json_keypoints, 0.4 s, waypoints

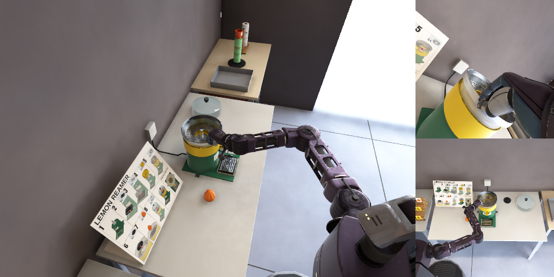R 613 -390 989, 42 -24 -88, 78 -40 48, 0, tips 13 35 103, 18 46 105, 3 42 105, -13 40 102, -23 41 91. Base. Camera 328 345 1823, 26 -65 -72, -93 -36 -2
{"arm": {"points": [562.5, -361.7, 1094.2, 604.8, -386.1, 984.2, 620.5, -394.1, 993.8], "thumb": [13.0, 35.3, 103.1], "index": [17.6, 45.6, 104.9], "middle": [2.8, 42.1, 104.7], "ring": [-12.6, 39.9, 101.9], "little": [-22.6, 40.5, 90.8]}, "base": [0.0, 0.0, 0.000]}

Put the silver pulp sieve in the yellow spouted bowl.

{"arm": {"points": [560.3, -360.0, 1089.6, 604.0, -385.6, 980.4, 619.5, -393.5, 990.2], "thumb": [12.0, 69.1, 80.8], "index": [14.7, 20.6, 89.0], "middle": [4.5, 34.0, 100.1], "ring": [-8.3, 30.0, 96.0], "little": [-23.1, 41.3, 91.3]}, "base": [-0.2, 0.6, 0.000]}
